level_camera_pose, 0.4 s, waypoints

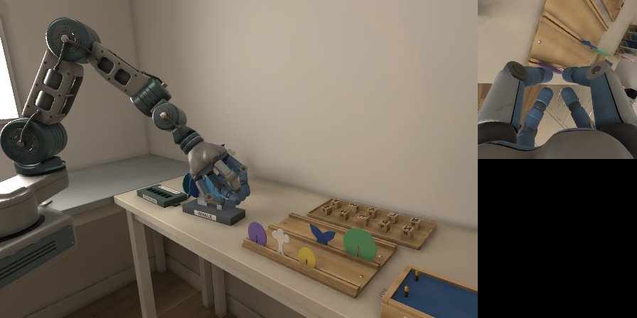R -19 266 699, 61 74 -28, 27 -52 -81, 26, tips 0 -22 158, 23 0 158, 0 23 157, -23 0 157. Base. Camera 383, -1 24 97, 100 6 0
R495566425561574472527448419026t500500500i500500500m500500500r500500500 B500500500

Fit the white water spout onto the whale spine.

R513572408552567448484448416026
